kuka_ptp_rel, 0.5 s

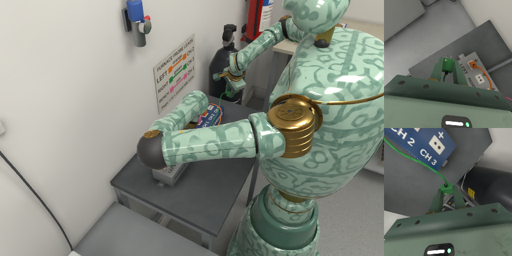R joints 71 56 -92 126 84 -110 54, 393 -273 902, 22 -24 -95, 79 -52 32, 24. L joints 86 34 -103 118 116 -138 4, 400 223 941, 15 52 -84, 72 -64 -27, 24. Torso joints 361. Base. Camera 14 775 1708, 35 -64 -68, -88 -47 -2

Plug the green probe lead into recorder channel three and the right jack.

R: PTP_REL {A1 -5.70, A2 3.77, A3 5.00, A4 6.38, A5 -18.99, A6 12.30, A7 18.32}
R: GRIP(13.8)
L: PTP_REL {A1 -5.99, A2 -3.19, A3 19.27, A4 -17.45, A5 8.15, A6 4.60, A7 -39.61}
L: GRIP(0.0)
